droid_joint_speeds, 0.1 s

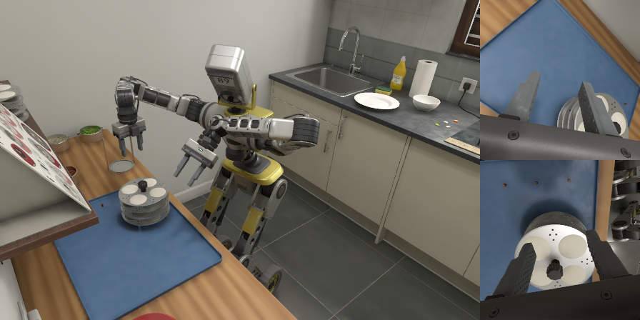R joints 119 48 -96 103 -68 101 151, 412 -208 245, 1 0 -100, -100 8 -1, 60. L joints 136 40 -110 129 75 -70 -69, 443 103 271, 74 -9 -67, 17 -94 31, 46. Torso joints 295. Base. Camera 1098 818 931, -68 -51 -52, -61 79 3

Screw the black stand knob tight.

[0.01, 0.02, 0.01, 0.00, 0.00, 0.03, -0.01, 0.46, 0.00, 0.01, 0.00, 0.00, 0.00, 0.00, 0.00, 0.58, 0.000, 0.000, 0.000, 0.00]
